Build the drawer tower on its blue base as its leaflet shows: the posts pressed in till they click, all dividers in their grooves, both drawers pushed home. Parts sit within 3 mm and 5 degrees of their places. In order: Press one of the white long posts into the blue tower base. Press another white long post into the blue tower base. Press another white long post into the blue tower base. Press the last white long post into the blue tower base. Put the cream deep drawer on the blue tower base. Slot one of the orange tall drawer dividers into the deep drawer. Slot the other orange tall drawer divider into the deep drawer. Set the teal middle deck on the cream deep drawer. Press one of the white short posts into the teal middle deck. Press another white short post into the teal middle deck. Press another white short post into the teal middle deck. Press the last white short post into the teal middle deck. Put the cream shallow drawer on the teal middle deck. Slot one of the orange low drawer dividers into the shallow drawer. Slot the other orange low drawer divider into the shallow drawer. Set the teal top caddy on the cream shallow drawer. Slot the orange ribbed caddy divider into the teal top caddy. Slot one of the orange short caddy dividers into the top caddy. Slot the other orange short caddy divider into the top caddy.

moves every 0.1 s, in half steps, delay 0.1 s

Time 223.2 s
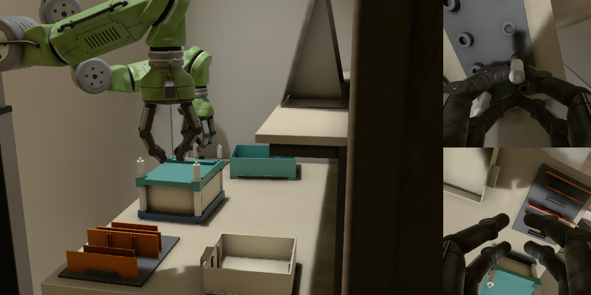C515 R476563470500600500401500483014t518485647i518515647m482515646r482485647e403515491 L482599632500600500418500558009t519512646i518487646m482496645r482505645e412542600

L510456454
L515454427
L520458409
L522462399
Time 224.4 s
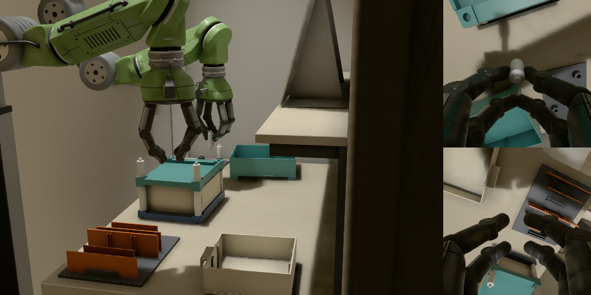C515 R476563470500600500401500483014t518485647i518515647m482515646r482485647e403515491 L496579574500600501418499558009t519512646i518487646m482496645r482505645e424538589

L519490413
L513496440
L506502465
hold
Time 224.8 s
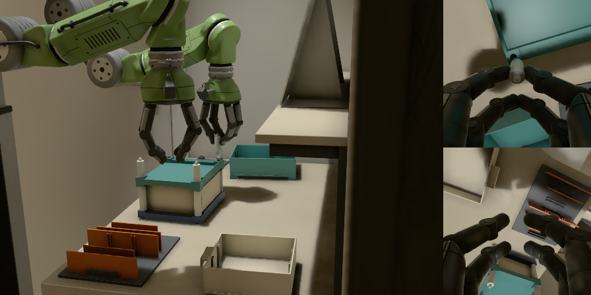C515 R476563470500600500401500483014t518485647i518515647m482515646r482485647e403515491 L500579559500600501418499558009t519512646i518487646m482496645r482505645e429536584

hold
hold
hold
hold
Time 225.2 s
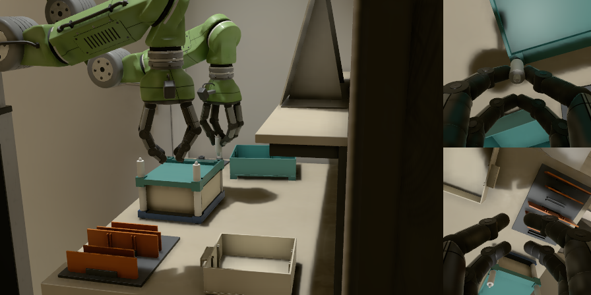C515 R476563470500600500401500483014t518485647i518515647m482515646r482485647e403515491 L500579559500600500418500558009t519512646i518487646m482496645r482505645e429536584

hold
L499500501
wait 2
L499498501
L499500501
L499506501
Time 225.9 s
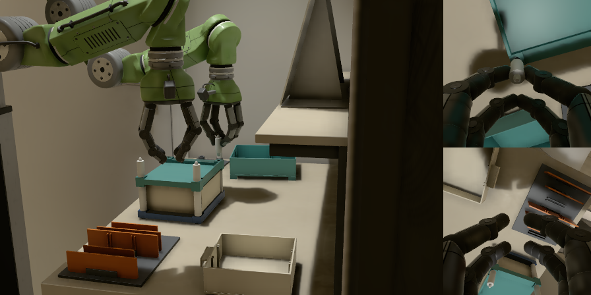C515 R476563470500600500401500483014t518485647i518515647m482515646r482485647e403515491 L500579559500600500418500558009t519512646i518487646m482496645r482505645e429536584

L499514501
L499516501
L499512501
L499512501
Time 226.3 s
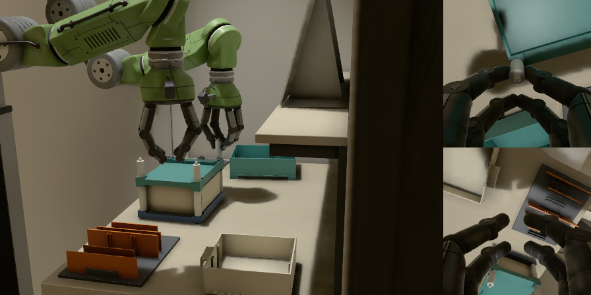C515 R476563470500600500401500483014t518485647i518515647m482515646r482485647e403515491 L500582560500600500418500558009t519512646i518487646m482496645r482505645e429537584

L499512501
L496516501
L494518503
L494522503
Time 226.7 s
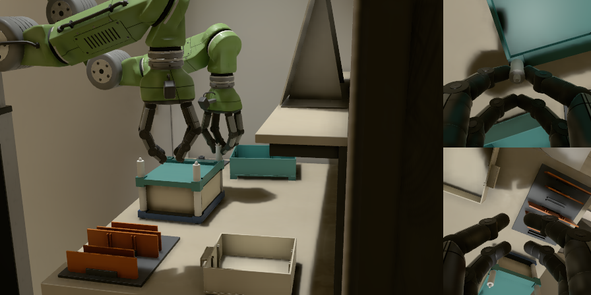C515 R476563470500600500401500483014t518485647i518515647m482515646r482485647e403515491 L500584560500600500418500558009t519512646i518487646m482496645r482505645e428537585

L493528504
L493528504
hold
L494516503
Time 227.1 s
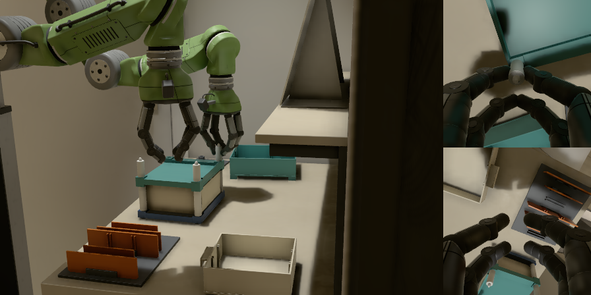C515 R476563470500600500401500483014t518485647i518515647m482515646r482485647e403515491 L500585560501600499418501558009t519511645i518487645m482496645r482505645e428537585

L496506501
L497498500
L497492500
L499488501
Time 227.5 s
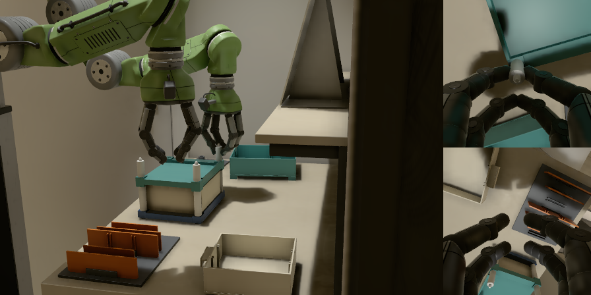C515 R476563470500600500401500483014t518485647i518515647m482515646r482485647e403515491 L500585560499600499418500558009t519512645i518487645m482496645r482505645e429537585

L499486501
hold
hold
L499498501
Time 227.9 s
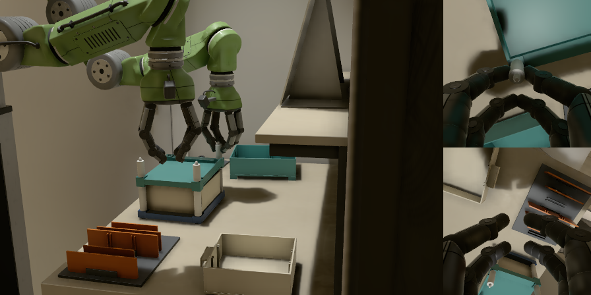C515 R476563470500600500401500483014t518485647i518515647m482515646r482485647e403515491 L500583560500600500418500558009t519512645i518487646m482496645r482505645e429537584

hold
R496498501
R483498505 L499502501
R468502510499496499500 L499506501t500480490i500529485m500527483r500473484
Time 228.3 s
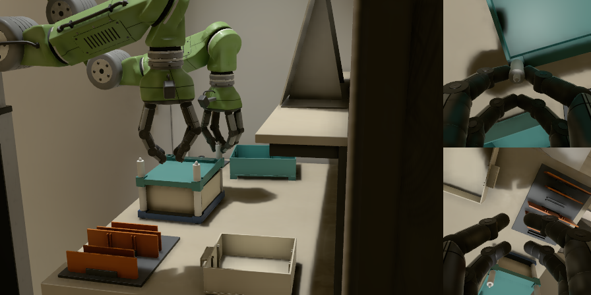C515 R475563470500600500401500483014t518485647i518515647m482515646r482485647e402515491 L500583560500600500418500558009t519512645i518487646m482496645r482505645e429537584

R455510516497486497500 Lt500493497i500511496m500510495r500490495
R452516522496476496500 Lt500501500i500499500m500499500r500501500
R466524519496468496500 Lt500501500i500499500m500499500
R488526516493464495500 Lt500501500i500499500m500499500r500501500
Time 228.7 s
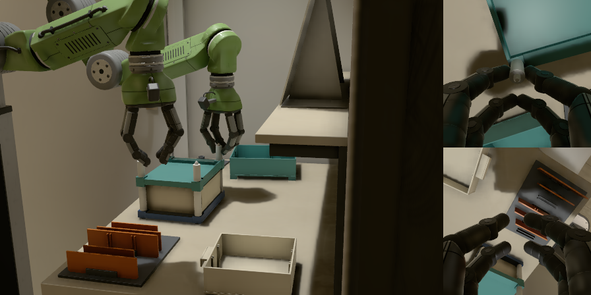C515 R467566474503600498405502467014t518485647i518515647m482515646r482485647e391518495 L500584560500600500418500558014t519514646i518485646m482494646r482508646e429537584

R505528512493462495500 Lt500502499i500499499m500499499r500502499
R514530509493462495500 L499498499t500506500i500495500m500494500r500507500
R519530507492464497500 L497488500t500509500i500492500m500486500r500512500
R522530507490464495500 L497476500t500506501i500494501m500487501r500511501
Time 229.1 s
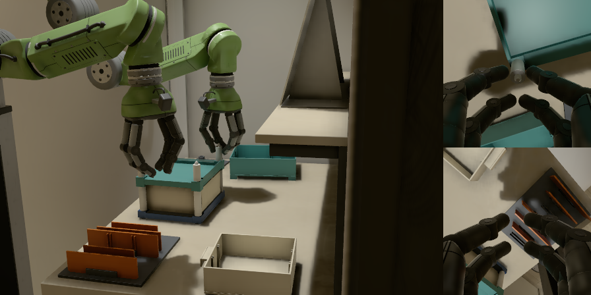C515 R470573476507600493418502443014t518485647i518515647m482515646r482485647e390521496 L500583559500600500418500558024t519520646i518480646m482488646r482514645e429537584

R529528506490464495500 L499466501t500501500i500498500
R534528505490464495500 L498460507t500499500
R540532502490464495500 L499462528t500499500i500501500m500498500
R544534501490464495500 L499472555504500499500
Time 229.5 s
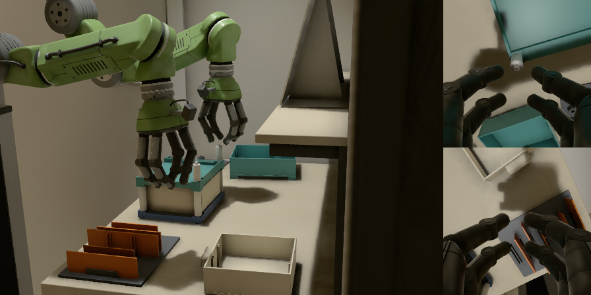C515 R478580476512599488439498421014t518485647i518515647m482515646r482485647e394523496 L500575563500600500418500558027t519522646i518478646m482479646r482520646e429535585

R551534500490464498500 L500488584506500497500
R558534499489464497500 L497504602506500497500
R567538496489464497500 L497516607507500496500
R575542494489464497500 L499520609507500496500
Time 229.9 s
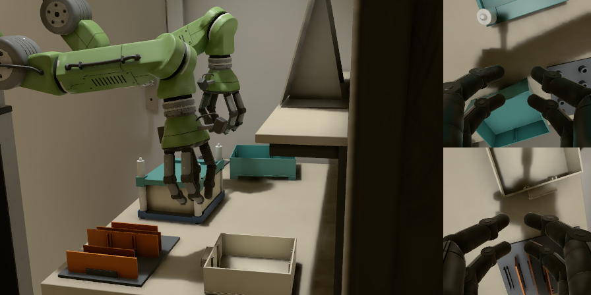C515 R490587476516598485459493409014t518485647i518515647m482515646r482485647e403524495 L500575582503600504418500558027t519522646i518479646m482479646r482521646e426537591

R584542489489470497500 L499524606507500496500
R586538485492476497500 L499526606507500496500
R569528487494486497500 L497528605507500496500
R547516490497494497500 L497530605507500496500
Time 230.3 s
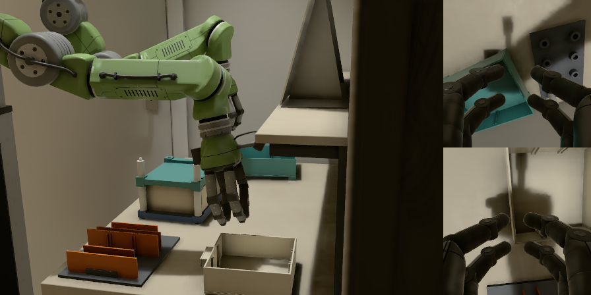C515 R507596474519597482476487404014t518485647i518515647m482515646r482485647e419522494 L500581605505600508418500558027t519522646i518479646m482479646r482521646e422539596

R522506494 L496532603507500493500
L496532603507500493500
L496534600507500496500
L497534592507500496500
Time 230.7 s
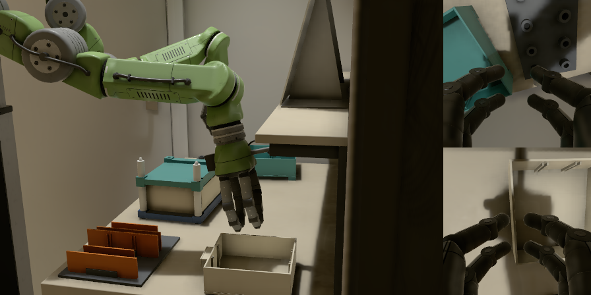C515 R510597473520596482476487404014t518485647i518515647m482515646r482485647e422521493 L500589629508599512418500558027t519522646i518479646m482479646r482521646e421540600

L499530568
L501522543504500496500
L499510520
hold
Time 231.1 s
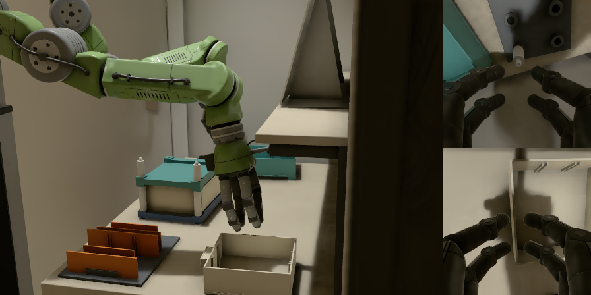C515 R510597473520596482476487404014t518485647i518515647m482515646r482485647e422521493 L500594637510598514419500558027t519522646i518479646m482479646r482521646e421540602

hold
L499498499
L499502499
L499514499
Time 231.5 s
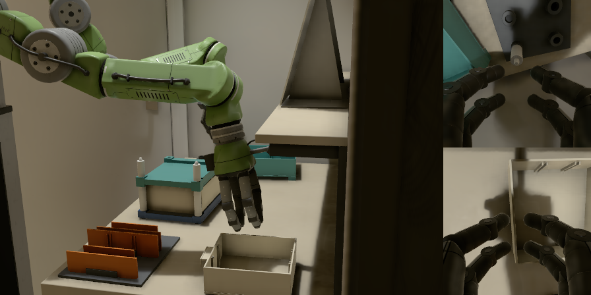C515 R510597473520596482476487404014t518485647i518515647m482515646r482485647e422521493 L500594637510598514418500558027t519522646i518479646m482479646r482521646e421540602

L499528499t500498500i500502500m500502500r500498500
L499536499t500496500i500505500m500505500r500496500
L499536499t500496500
L499524499t500496500i500505500m500505500r500496500
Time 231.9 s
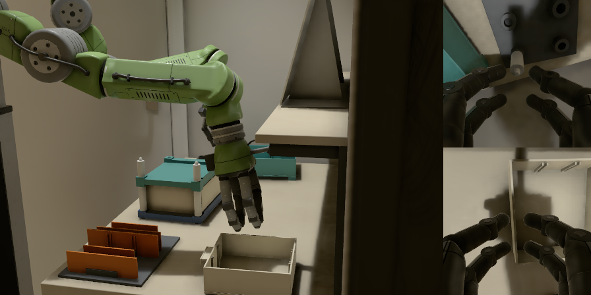C515 R510597473520596482476487404014t518485647i518515647m482515646r482485647e422521493 L500601637510598515418500558020t519518646i518482646m482482646r482518646e421541602

L497514500t500496500i500505500m500505500r500496500
L497506500t500496500i500505500m500505500r500496500
Lt500496500i500505500m500505500r500496500
Lt500501500i500499500m500505500r500496500
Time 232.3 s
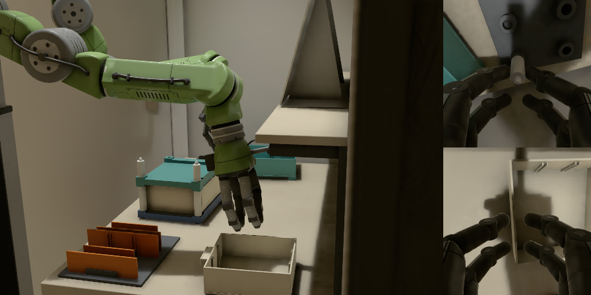C515 R510597473520596482476487404014t518485647i518515647m482515646r482485647e422521493 L500603637510598514418500558013t519515647i518486647m482488647r482513646e421541602

Lm500505500r500496500
Lm500505500r500496500
Lm500505500r500496501
Lr500496500
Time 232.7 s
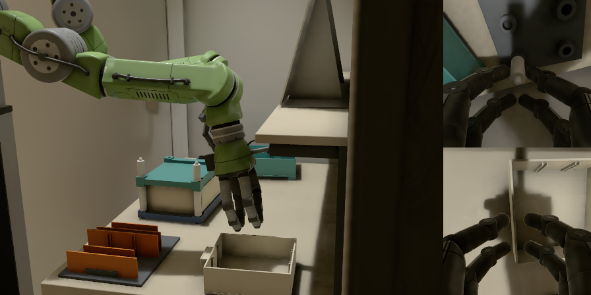C515 R510597473520596482476487404014t518485647i518515647m482515646r482485647e422521493 L500603637510598514418500558016t519516646i518484647m482493647r482509647e421541602

Lr500495500
Lt500490497i500516494m500515493r500486493
Lt500498500i500503499m500502499r500497499
Lt500497499i500505498m500507497r500493497
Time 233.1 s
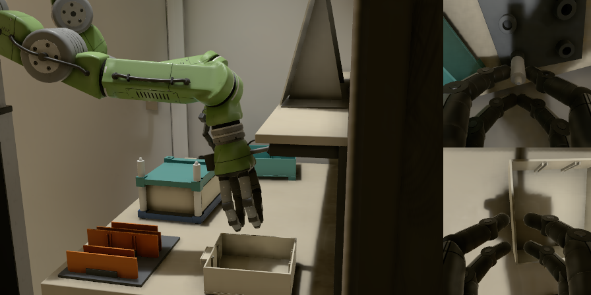C515 R510597473520596482476487404014t518485647i518515647m482515646r482485647e422521493 L500603637510598514418500558012t519515646i518487646m482495647r482507647e421541602

Lt500486494i500519491m500521488r500478489
Lt500476487i500533481m500534476r500466477
L497496497t500474485i500536477m500538472r500463473
Lr500463473
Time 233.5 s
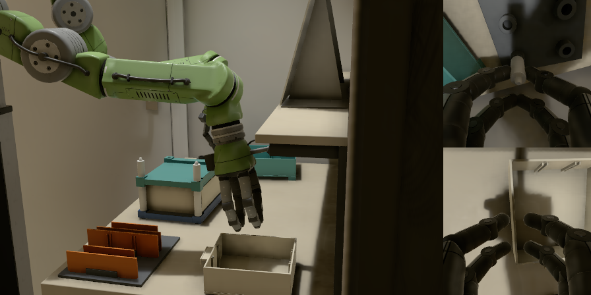C515 R510597473520596482476487404014t518485647i518515647m482515646r482485647e422521493 L500603637510598515418500558009t519513645i518488645m482496646r482505646e420541602

Lt500475486i500536478m500537473
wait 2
L499494499
L499488499
L497480500
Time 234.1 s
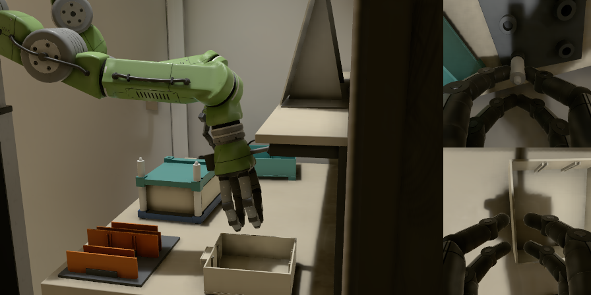C515 R510597473520596482476487404014t518485647i518515647m482515646r482485647e422521493 L500602637510598515419500558009t519513645i518488646m482496646r482505646e420541602

L496474496
L488470481
L481468461
L469466436
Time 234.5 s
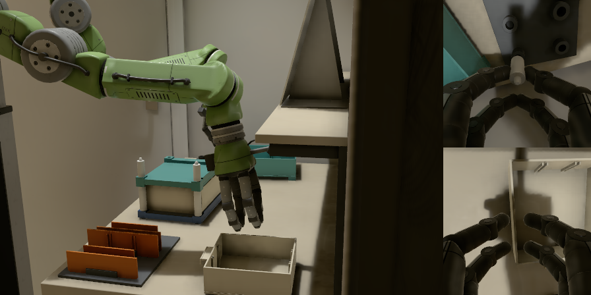C515 R510597473520596482476487404014t518485647i518515647m482515646r482485647e422521493 L499597635511598515418500558009t519513645i518488646m482496646r482505646e418541600

L459464419
L455464408
L454466404
L457468401
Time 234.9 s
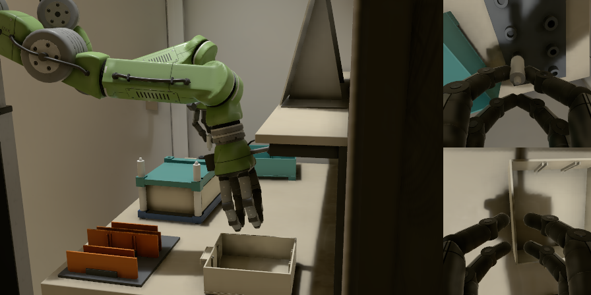C515 R510597473520596482476487404014t518485647i518515647m482515646r482485647e422521493 L491589617511598515418500558009t519512645i518488646m482496646r482505646e407542596

L461470400
L470470398
L474472397
L467474398
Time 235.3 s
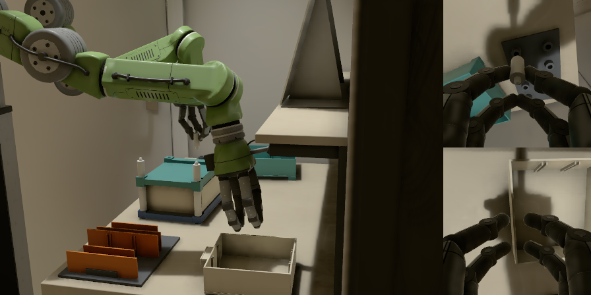C515 R510597473520596482476487404014t518485647i518515647m482515646r482485647e422521493 L483582593511598515418500558009t519512645i518488646m482496646r482505646e403542594

L457476401
L445480409
L441484419
L449492441
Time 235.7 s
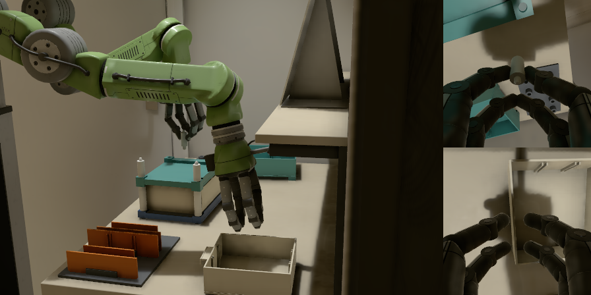C515 R510597473520596482476487404014t518485647i518515647m482515646r482485647e422521493 L473578574511598515418500558009t519512645i518488646m482496646r482505646e399541595

L465498461
L481502482
hold
hold
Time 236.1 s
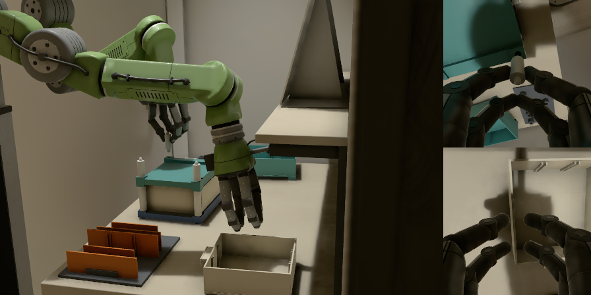C515 R510597473520596482476487404014t518485647i518515647m482515646r482485647e422521493 L468578569511598515418500558009t519512645i518488646m482496646r482505646e398541596

hold
L499508501
L499516501
L500516500
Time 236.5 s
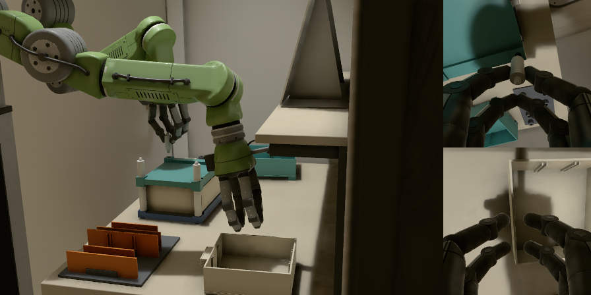C515 R510597473520596482476487404014t518485647i518515647m482515646r482485647e422521493 L468579569510598515418500558009t519512645i518488646m482496646r482505646e397541596

L499514501
L499512501
L497514500
L497516500
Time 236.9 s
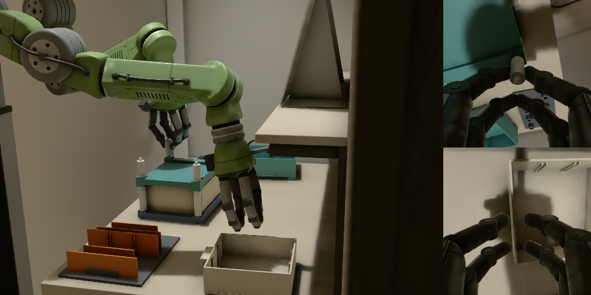C515 R510597473520596482476487404014t518485647i518515647m482515646r482485647e422521493 L468582569510598515418500558009t519512645i518488646m482496646r482505646e397542596

L496518501
L493520501
L491526502
L493526501
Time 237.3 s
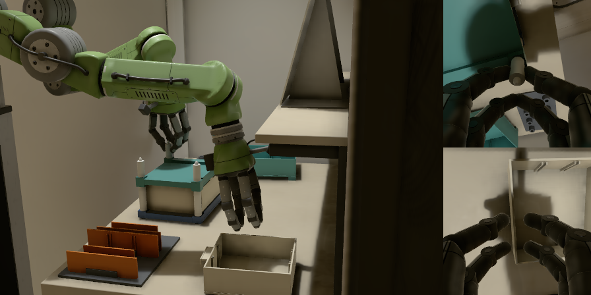C515 R510597473520596482476487404014t518485647i518515647m482515646r482485647e422521493 L468584569511598514419501558009t518512645i518487645m482496646r482505646e396542596

hold
L496514501
L496504501
L497496500
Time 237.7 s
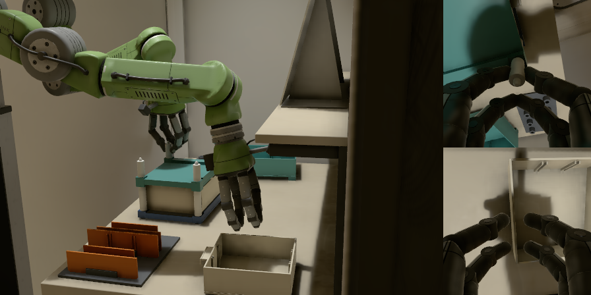C515 R510597473520596482476487404014t518485647i518515647m482515646r482485647e423521493 L468584569511599513418501558009t518512644i518488645m482496646r482505646e397542596

L497490500
L497488500
L497486500
L497492500501500499500
